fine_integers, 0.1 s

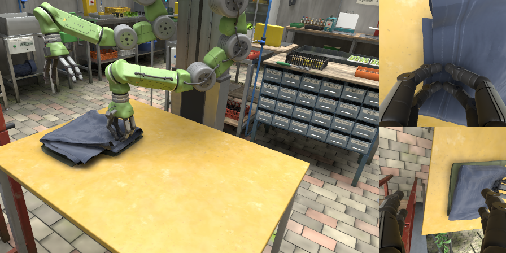R 396 -349 192, 3 26 -96, -21 95 25, 126, tips 18 -74 147, 18 74 146, -18 74 147, -18 -75 146. L 387 -31 40, 0 0 -100, 24 -97 0, 3, tips 19 11 146, 18 -9 146, -18 -9 146, -18 8 145. Base. Camera 1065 691 593, -76 -47 -45, -56 83 7
39617,-34925,19173,-3132,30433,4025,12610,1826,-7445,14665,1842,7411,14641,-1842,7430,14661,-1842,-7456,14604,38741,-3071,4035,-31137,-3841,-69,318,1868,1055,14560,1842,-863,14591,-1842,-886,14596,-1842,771,14505,0,0,0

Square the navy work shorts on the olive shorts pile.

39626,-34960,19159,-3129,30434,4032,12610,1827,-7418,14672,1842,7377,14640,-1842,7363,14645,-1842,-7449,14611,38180,-3352,3880,-31168,-3958,67,469,1856,1160,14607,1842,-933,14622,-1842,-986,14650,-1842,881,14563,-4,-5,-2
